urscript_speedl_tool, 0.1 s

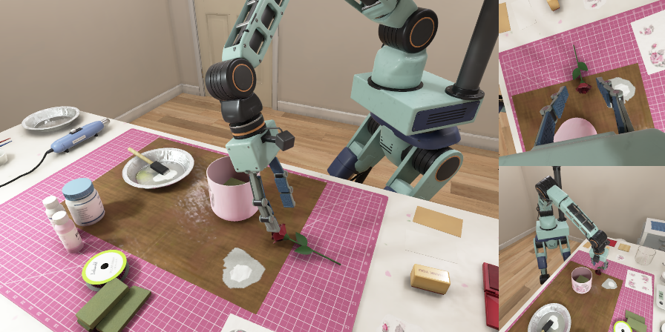R 46 451 489, 30 94 -15, -47 1 -88, 68. Camera 553, -2 57 82, 100 4 0

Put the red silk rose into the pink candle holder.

speedl(in_tool([-0.049, 0.002, 0.117, 0.00, 0.00, 0.00]), a=5)
rq_move(116)
